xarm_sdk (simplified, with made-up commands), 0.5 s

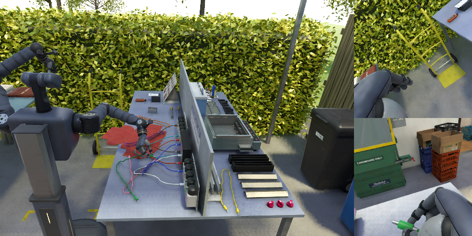R 80 -563 215, -38 -58 -72, -83 55 0, 1, tips 17 36 124, 16 58 125, 6 45 63, -10 43 56, -22 42 51. L 530 143 589, 0 0 -100, -100 0 0, 96, tips 15 12 123, 21 -106 124, 4 -106 125, -13 -107 122, -28 -104 102. Base. Camera -1118 -630 1081, 89 -7 -45, -6 -100 4
right.set_servo_cartesian([79.8, -563.1, 215.1, 179.7, -43.8, -123.2])
right.set_gripper_position(5)
right.move_thumb(17.2, 35.9, 123.9)
right.move_index(15.8, 58.1, 125.0)
right.move_middle(6.3, 44.8, 62.6)
right.move_ring(-10.2, 43.0, 55.8)
right.move_little(-21.9, 42.0, 50.5)
left.set_servo_cartesian([530.1, 142.7, 588.6, 180.0, 0.0, -90.0])
left.set_gripper_position(850)
left.move_thumb(15.1, 12.0, 123.1)
left.move_index(21.1, -105.7, 124.2)
left.move_middle(4.0, -106.2, 125.3)
left.move_ring(-12.5, -106.9, 121.5)
left.move_little(-28.1, -104.4, 102.2)
base.move(0.0, 0.0, 0.0)

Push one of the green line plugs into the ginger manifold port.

right.set_servo_cartesian([172.1, -604.9, 226.9, 179.6, -43.5, -105.2])
right.set_gripper_position(0)
right.move_thumb(17.2, 49.9, 118.9)
right.move_index(17.8, 43.1, 120.0)
right.move_middle(6.3, 45.8, 61.6)
right.move_ring(-10.3, 44.0, 54.9)
right.move_little(-21.5, 41.9, 50.0)
left.set_servo_cartesian([530.0, 142.7, 588.7, 180.1, 0.0, -90.0])
base.move(-0.2, 0.0, 0.0)
